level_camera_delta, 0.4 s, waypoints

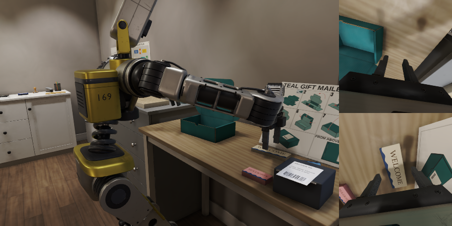R 391 340 859, 0 100 0, 75 0 66, 83. L 26 245 1272, 27 96 4, -60 13 79, 40. Base. Camera 386, -1 23 97, 100 4 0

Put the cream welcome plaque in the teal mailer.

R500531500 L500501500 B500500500
